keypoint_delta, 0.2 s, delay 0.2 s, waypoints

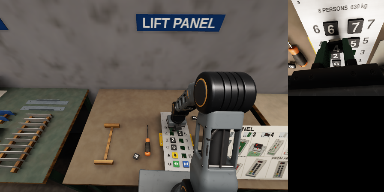R 179 677 391, 0 100 1, 100 0 6, 29. Base. Camera 758, 0 72 70, 100 0 0

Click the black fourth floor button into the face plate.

R491501487528499502471500495 B500500499
